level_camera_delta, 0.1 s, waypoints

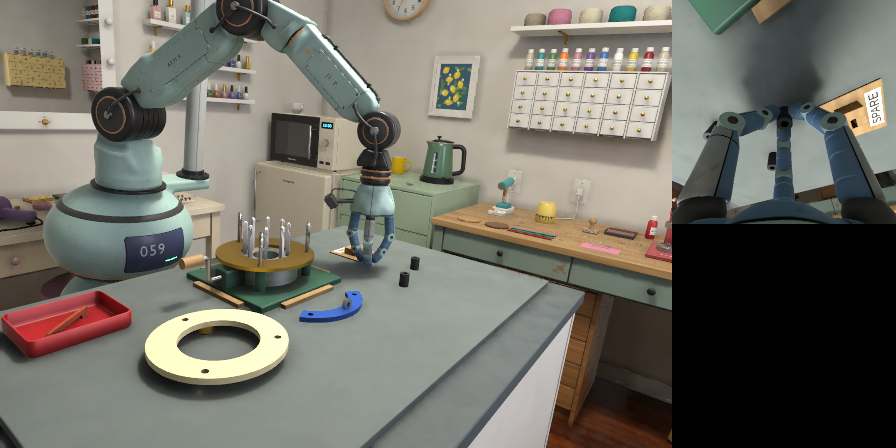R 87 294 899, 0 100 -1, 16 0 99, 13, tips 0 -14 147, 13 7 147, -12 7 147. Base. Camera 334, 2 25 97, 100 -7 0

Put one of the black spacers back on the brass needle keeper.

R481437490500501499487t500506497i491495495m508496497 B500500500
